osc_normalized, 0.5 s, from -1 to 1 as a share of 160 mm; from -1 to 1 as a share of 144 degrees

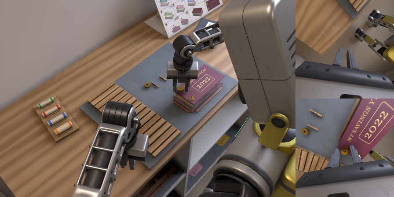R 418 -201 98, 1 0 -100, -82 -58 -1, 34. L 313 218 250, 0 0 -100, -91 -42 0, 14. Base. Camera 23 454 956, 42 -48 -77, -79 -61 -5

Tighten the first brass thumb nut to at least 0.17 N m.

[0.003, 0.000, 0.002, -0.006, 0.001, 0.420, 0.39, 0.000, 0.000, 0.000, 0.000, 0.000, 0.000, 0.74, 0.000, 0.000, 0.000]
